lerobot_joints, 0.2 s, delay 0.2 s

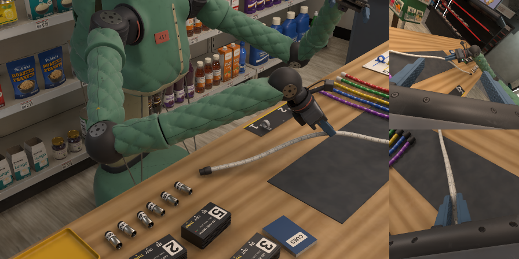R joints 71 49 -57 99 -102 66 3, 911 -229 97, 51 46 -73, 67 -74 0, 11. L joints 53 32 -15 112 -91 67 9, 787 144 308, 40 -90 -16, -82 -43 37, 110. Torso joints 445. Camera 1272 -1364 828, -49 68 -54, 81 59 0
{"right_j1.pos": 71.2, "right_j2.pos": 49.0, "right_j3.pos": -56.9, "right_j4.pos": 99.1, "right_j5.pos": -102.0, "right_j6.pos": 66.4, "right_j7.pos": 2.6, "right_grip.pos": 10, "left_j1.pos": 53.1, "left_j2.pos": 31.6, "left_j3.pos": -15.2, "left_j4.pos": 111.5, "left_j5.pos": -91.4, "left_j6.pos": 67.1, "left_j7.pos": 9.4, "left_grip.pos": 100, "t1.pos": 444.9}

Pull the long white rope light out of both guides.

{"right_j1.pos": 67.5, "right_j2.pos": 48.4, "right_j3.pos": -58.5, "right_j4.pos": 98.8, "right_j5.pos": -105.1, "right_j6.pos": 63.2, "right_j7.pos": 2.4, "right_grip.pos": 0, "left_j1.pos": 53.0, "left_j2.pos": 31.6, "left_j3.pos": -15.1, "left_j4.pos": 111.5, "left_j5.pos": -91.4, "left_j6.pos": 67.1, "left_j7.pos": 9.4, "left_grip.pos": 100, "t1.pos": 445.0}
